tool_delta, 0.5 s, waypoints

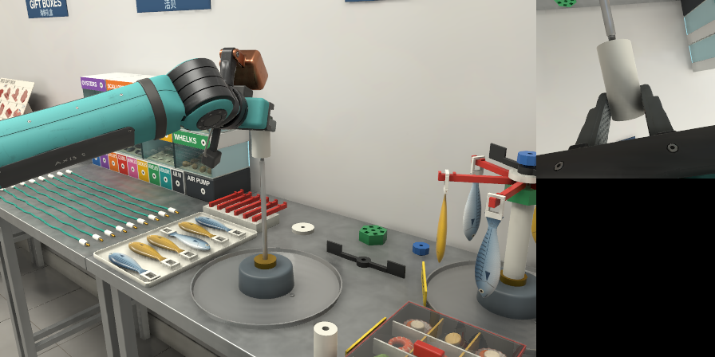R -20 188 905, 37 38 85, -92 1 40, 34. Base. Camera 528, -1 31 95, 100 3 0

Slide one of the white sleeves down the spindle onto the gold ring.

R513500506501499501490
